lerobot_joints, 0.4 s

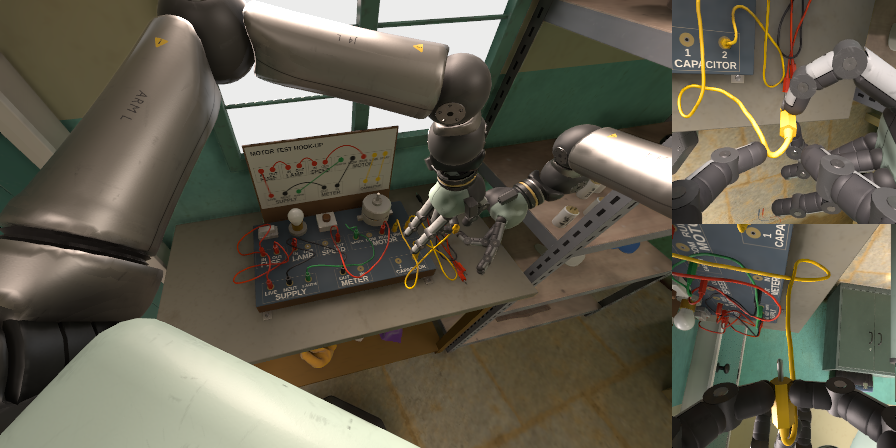R joints 96 19 -121 52 -66 79 -99, 569 -80 214, -49 69 -54, -73 -66 -18, 8, tips 0 -15 129, 23 96 134, 0 11 130, -23 96 134. L joints 111 14 -105 99 -59 7 -55, 549 -73 259, 22 -30 -93, 54 -75 37, 22, tips 0 21 145, 23 -100 131, 0 -19 146, -23 -103 129. Torso joints 782. Base. Head 22 50. Camera 128 28 684, 59 24 -77, 38 -93 0
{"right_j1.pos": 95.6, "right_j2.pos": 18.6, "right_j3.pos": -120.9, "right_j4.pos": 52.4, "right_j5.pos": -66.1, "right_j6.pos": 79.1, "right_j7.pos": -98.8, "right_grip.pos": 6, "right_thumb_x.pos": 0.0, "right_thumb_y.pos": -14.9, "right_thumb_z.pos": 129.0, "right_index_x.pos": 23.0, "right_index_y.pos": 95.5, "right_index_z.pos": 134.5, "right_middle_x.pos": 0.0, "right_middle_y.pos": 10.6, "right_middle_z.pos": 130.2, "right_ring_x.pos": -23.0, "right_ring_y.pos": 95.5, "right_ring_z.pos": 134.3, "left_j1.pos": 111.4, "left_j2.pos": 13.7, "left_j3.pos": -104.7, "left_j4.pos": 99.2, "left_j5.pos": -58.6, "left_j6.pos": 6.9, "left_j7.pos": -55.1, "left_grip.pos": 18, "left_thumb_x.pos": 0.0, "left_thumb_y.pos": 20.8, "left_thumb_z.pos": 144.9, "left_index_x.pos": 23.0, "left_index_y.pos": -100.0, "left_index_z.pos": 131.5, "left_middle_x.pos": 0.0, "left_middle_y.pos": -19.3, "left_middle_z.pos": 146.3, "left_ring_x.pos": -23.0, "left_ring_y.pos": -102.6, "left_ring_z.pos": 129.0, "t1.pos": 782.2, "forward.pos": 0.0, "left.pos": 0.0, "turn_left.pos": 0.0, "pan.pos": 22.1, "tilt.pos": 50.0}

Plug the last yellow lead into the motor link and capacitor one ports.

{"right_j1.pos": 95.6, "right_j2.pos": 18.7, "right_j3.pos": -120.8, "right_j4.pos": 52.5, "right_j5.pos": -66.2, "right_j6.pos": 79.0, "right_j7.pos": -98.8, "right_grip.pos": 0, "right_thumb_x.pos": 0.0, "right_thumb_y.pos": -11.4, "right_thumb_z.pos": 126.9, "right_index_x.pos": 23.0, "right_index_y.pos": 95.6, "right_index_z.pos": 134.4, "right_middle_x.pos": 0.0, "right_middle_y.pos": 5.1, "right_middle_z.pos": 127.4, "right_ring_x.pos": -23.0, "right_ring_y.pos": 95.6, "right_ring_z.pos": 134.3, "left_j1.pos": 108.9, "left_j2.pos": 12.8, "left_j3.pos": -106.4, "left_j4.pos": 96.5, "left_j5.pos": -56.8, "left_j6.pos": 5.3, "left_j7.pos": -57.4, "left_grip.pos": 18, "left_thumb_x.pos": 0.0, "left_thumb_y.pos": 21.3, "left_thumb_z.pos": 144.7, "left_index_x.pos": 23.0, "left_index_y.pos": -103.3, "left_index_z.pos": 128.3, "left_middle_x.pos": 0.0, "left_middle_y.pos": -19.1, "left_middle_z.pos": 146.4, "left_ring_x.pos": -23.0, "left_ring_y.pos": -102.3, "left_ring_z.pos": 129.3, "t1.pos": 782.3, "forward.pos": -0.1, "left.pos": 0.0, "turn_left.pos": 0.0, "pan.pos": 22.1, "tilt.pos": 50.0}
